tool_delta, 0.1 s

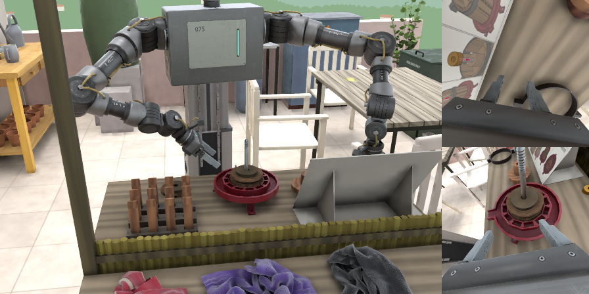R -35 654 1377, 72 69 11, 16 -1 -99, 96. L 525 752 1367, 0 100 0, -34 0 94, 48. Base. Camera 802, -1 41 91, 100 2 0

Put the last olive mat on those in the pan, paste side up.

R456480474500500500500 L500500500 B500500500
